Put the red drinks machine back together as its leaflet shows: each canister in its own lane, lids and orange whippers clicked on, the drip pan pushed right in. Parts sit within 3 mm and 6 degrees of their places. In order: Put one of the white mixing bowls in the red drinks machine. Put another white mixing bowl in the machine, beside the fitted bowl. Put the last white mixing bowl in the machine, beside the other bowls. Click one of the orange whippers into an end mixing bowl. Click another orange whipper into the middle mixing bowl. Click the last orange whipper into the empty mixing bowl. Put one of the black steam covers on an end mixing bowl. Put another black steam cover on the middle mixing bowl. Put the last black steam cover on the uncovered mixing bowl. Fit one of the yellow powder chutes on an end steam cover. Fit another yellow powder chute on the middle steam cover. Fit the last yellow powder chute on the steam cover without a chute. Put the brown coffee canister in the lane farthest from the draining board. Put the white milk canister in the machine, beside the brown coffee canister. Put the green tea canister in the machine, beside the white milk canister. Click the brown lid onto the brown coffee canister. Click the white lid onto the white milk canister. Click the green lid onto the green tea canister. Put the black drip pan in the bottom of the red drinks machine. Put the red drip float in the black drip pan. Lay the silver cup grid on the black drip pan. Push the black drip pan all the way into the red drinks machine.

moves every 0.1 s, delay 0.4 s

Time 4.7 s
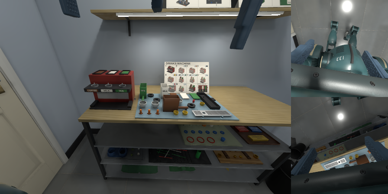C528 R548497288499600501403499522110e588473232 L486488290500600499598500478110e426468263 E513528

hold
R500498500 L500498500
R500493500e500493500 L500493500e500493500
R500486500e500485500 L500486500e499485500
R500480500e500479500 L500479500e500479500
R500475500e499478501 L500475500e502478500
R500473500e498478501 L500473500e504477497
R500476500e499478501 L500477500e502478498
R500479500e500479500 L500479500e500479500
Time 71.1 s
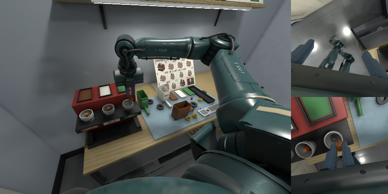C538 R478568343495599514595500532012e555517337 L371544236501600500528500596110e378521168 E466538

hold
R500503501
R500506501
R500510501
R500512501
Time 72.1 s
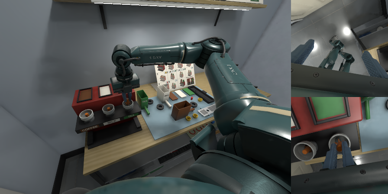C538 R475575343494599514593500537012e554519338 L371544236501600500528500596110e378521168 E466538

R500511500
R500511500
R500514500499500500500
hold
R500512500
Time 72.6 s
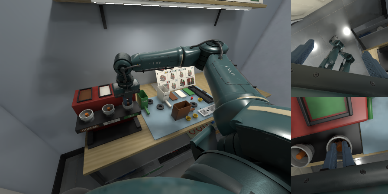C538 R475580343494599514593500537012e553521339 L371544236501600500528500596110e378521169 E466538

R500505500
R500498500
R500497500
hold
hold
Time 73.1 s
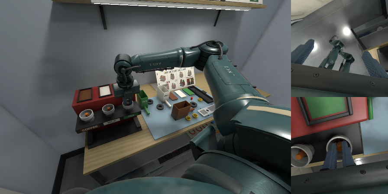C538 R475580343493599514593501537012e553521339 L371545236501600500528500596110e378521169 E466538

hold
R500498500
R500500500500500500510
R500500500500500500505
hold
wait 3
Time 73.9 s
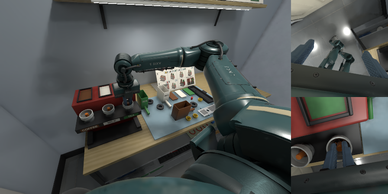C538 R475580343493599514593501537012e554521338 L371544236501600500528500596110e378521169 E466538

R500498500
R500484500
R501471500500499500500
R507474503500493500500
R514486507499486500540
R517495509499482500540
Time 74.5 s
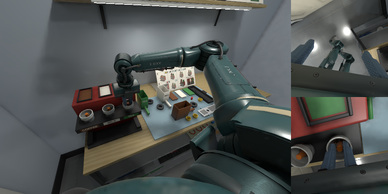C538 R475579343494599514593501537017e554520338 L371544236501600500528500596110e378521168 E466538

R518498509500481500540
R518500509500481500537
R518501510500481500500
R517502511500481500500
R517503512500482500500
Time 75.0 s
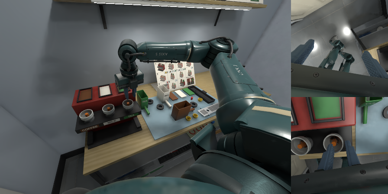C538 R481570346491599512583501555035e562520336 L371544236501600500528500596110e378521168 E466538

R516504514500482500500e515504495
R515506516500481500500e514504495
R514509519500481500500
R514512521500481500500
R513513523500481500500
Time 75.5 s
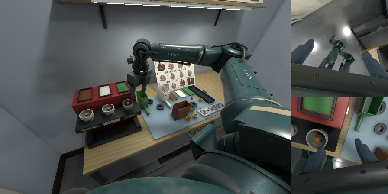C538 R490571352487599508560501580068e572523334 L371544236501600500528500596110e378521169 E466538

R512515526500481501500
R511517528500481501500
R510520530500481500500
R509522532501481500500
R508523534501481500500
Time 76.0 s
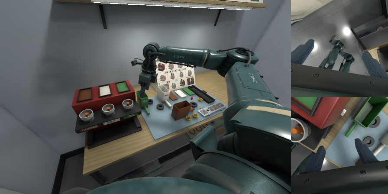C538 R497576362484599504529501596068e576527333 L371544236501600500528500596110e378521169 E466538

R508524536500481500500
R508525536500481500500
R508526535501481501500
R507527534501482501500
R506529527501486500500
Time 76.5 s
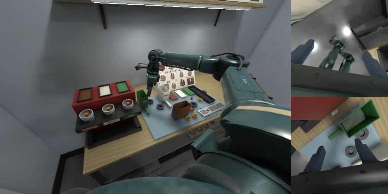C538 R502587379483599498494501600068e570532336 L371544236501600500528500596110e378521169 E466538

R503531518501490500500
R502530509
R500526503
R500515500500500500500
R500505500
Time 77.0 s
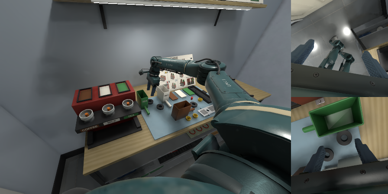C538 R506602396484598494465500594068e558539339 L371544236501600500528500596110e378521168 E466538

hold
hold
R498510499
R497519499500500501500
R497522499
